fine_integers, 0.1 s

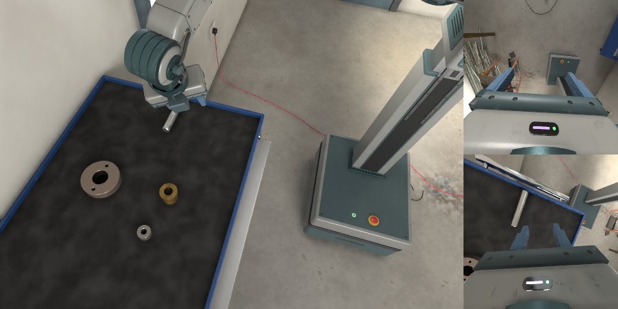R 413 -699 111, -38 5 -92, -41 89 22, 50. L 451 377 237, 0 0 -100, 0 -100 0, 110. Camera 817 -507 635, -50 -11 -86, -27 96 4
41297,-69922,11051,6386,-26882,-2000,5030,45073,37749,23740,-31407,3,4,11000

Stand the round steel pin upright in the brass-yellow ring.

39157,-73783,8139,2013,-26853,-925,5030,45053,37743,23748,-31410,7,-15,11000
